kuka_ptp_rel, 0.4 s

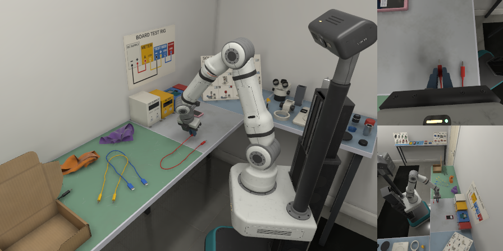R joints 30 18 128 -41 41 121, 358 -286 41, -21 -39 -90, -88 48 0, 10. Torso joints 385. Base. Camera 299 905 800, 6 -86 -51, -100 -8 2

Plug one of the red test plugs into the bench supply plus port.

PTP_REL {A1 2.76, A2 -3.02, A3 -2.02, A4 -0.77, A5 -7.08, A6 -25.26}
GRIP(0.0)
